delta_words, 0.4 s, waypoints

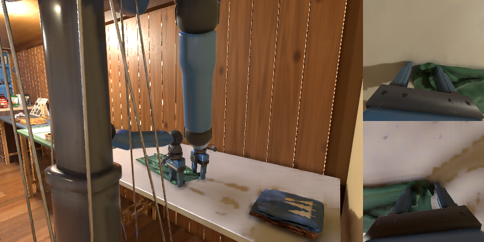R 91 464 1007, -4 100 6, 59 7 -81, 58. L -23 466 927, 3 100 5, -59 -2 81, 58. Base. Camera 482, 0 17 98, 100 0 0

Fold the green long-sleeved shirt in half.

R left 1 down 3 away 2 close 9 L down 3 away 1 tipaway 0 close 7 B500500500
